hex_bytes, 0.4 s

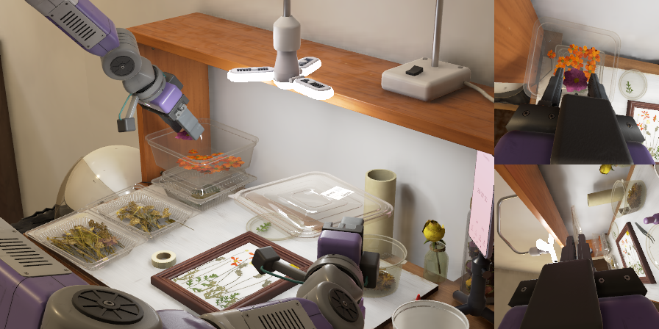R 129 525 957, 26 2 97, -1 100 -2, 8. L -126 576 1472, 46 78 42, 68 0 -73, 44. Camera 735, -1 41 91, 100 2 0

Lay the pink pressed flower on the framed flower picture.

800800800800800800FFF7D982C72F800800800885
